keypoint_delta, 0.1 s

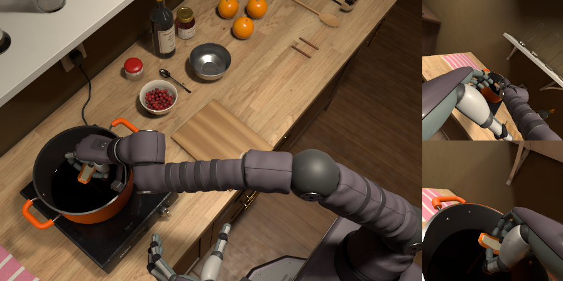R -291 1026 422, -35 94 -7, -89 -30 34, 15, tips 15 19 122, 16 62 123, 7 36 69, -9 34 61, -23 34 54. L -10 784 199, -8 38 92, 98 -16 15, 114, tips 15 24 137, 21 -109 141, 4 -109 141, -13 -110 136, -28 -111 118. Camera 1190, 3 89 45, 100 -3 0

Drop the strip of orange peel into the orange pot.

R496514498483495505509504494t499502499i500495498m500500500r500500500l500500500 L500500500501500500500500500
